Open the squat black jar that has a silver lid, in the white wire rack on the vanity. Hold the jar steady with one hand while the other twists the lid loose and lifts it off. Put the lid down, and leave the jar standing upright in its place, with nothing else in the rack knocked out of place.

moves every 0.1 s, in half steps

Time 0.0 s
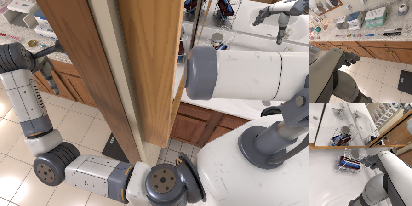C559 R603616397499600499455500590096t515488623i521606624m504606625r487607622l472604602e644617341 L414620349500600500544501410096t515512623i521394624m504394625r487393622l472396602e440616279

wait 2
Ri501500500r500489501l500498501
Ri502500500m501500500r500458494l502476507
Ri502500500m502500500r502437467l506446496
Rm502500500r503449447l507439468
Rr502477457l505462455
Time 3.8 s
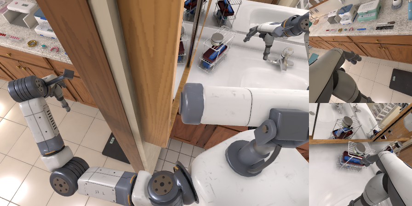C559 R603639400495600500462499593096t515490624i523603625m506605626r490540566l479539560e643639341 L415645344511599501543496410095t515508624i524399625m506398625r490460566l479461560e439638274

R490532544500534517500t500513503i500492501m500493500r500500499l500500499 L510560410504508451500
R487534548501536519500t500498499i501503499m500499499r500500501l501500500 L511564404502508447500
R485534552502538520500t500497499m500501500 L511566401502508444500
R485530555502538520500l500500501 L514568402504508446500
R483528559504538519500 L518570404504508446500e517518441
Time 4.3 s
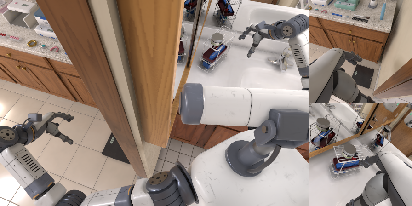C559 R599648414478597505497494600092t515493624i524598627m506601625r490540566l479539559e641642342 L419661317557582501530481406092t515507624i523400626m506400625r490460566l479461560e441645252

R481524563504536519500i500503499e488492518 L525572407502508447500e517514448
R478522567502536520500 L532574406500506448500e519512450
R480516565501536519500 L539572413500504451500e521510453
R476514563503534518500 L547570421500502456500e523518459
R477510558503530515500 L552562431498502462500e524516461
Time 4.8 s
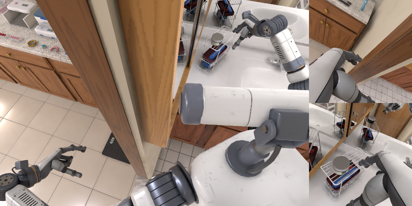C559 R594653433464592516532495595092t515492624i524598627m506602626r490540566l478539560e633645350 L429679293588548499514472405092t515507624i523400626m506400625r490460566l479461560e447649239

R479508554502526513500 L554556442497502468500e526518464
R483506549501522512500 L550548453497500475500
R484506543502522510500 L547542459498500477500
R487504536503518508500 L540534467498500480500
R489504530503514508500 L530528474498500484500
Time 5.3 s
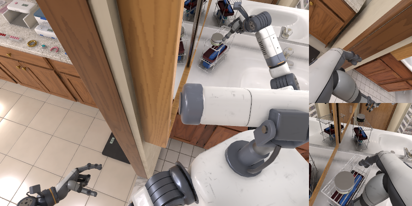C559 R589655446459588526552499586092t515492624i524598627m506602626r490540566l478539560e621648358 L442691280597524498507467406092t515507624i523400626m506400625r490460566l479461560e454655231

R495504518501510504500 L518516485
R499502506 L507506495499500498500
R500500500500500500500
hold
R498502501t500506501i500501499m500496500
R493514505i500501499
